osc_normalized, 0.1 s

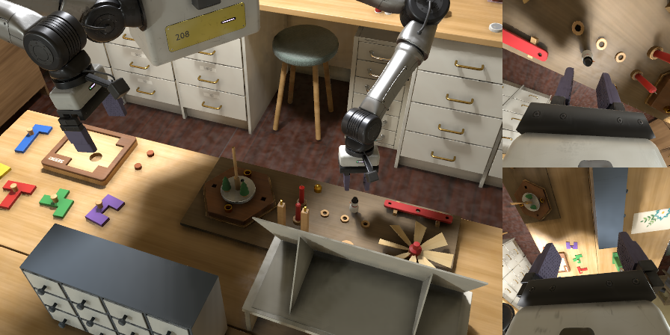R 389 -343 525, 18 12 -98, 66 -75 3, 94. L 444 219 110, 15 -9 -99, -50 -86 0, 40. Base. Camera 1169 -419 1149, -63 30 -72, 47 88 -5

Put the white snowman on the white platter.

[0.000, 0.000, 0.000, 0.000, 0.000, 0.000, -1.00, 0.003, -0.003, -0.008, 0.000, 0.000, 0.000, 0.15, 0.000, 0.000, 0.000]
